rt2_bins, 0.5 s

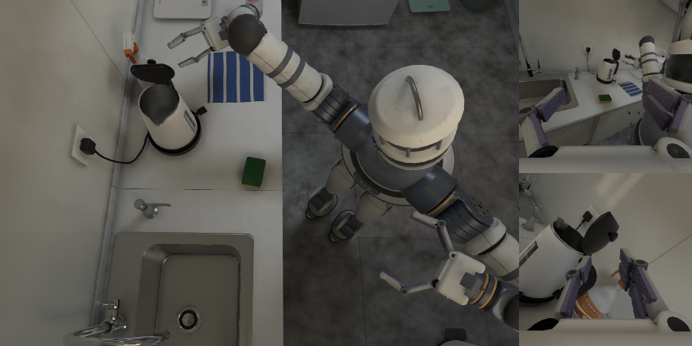R 227 -625 262, 98 -21 -3, -12 -68 72, 46. L 253 118 402, 22 -96 -20, -93 -26 25, 120. Camera 498 -12 1104, -21 -22 -95, -72 70 -1

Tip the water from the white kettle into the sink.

0 118 135 95 182 112 88 156 128 128 128 128 128 128 0
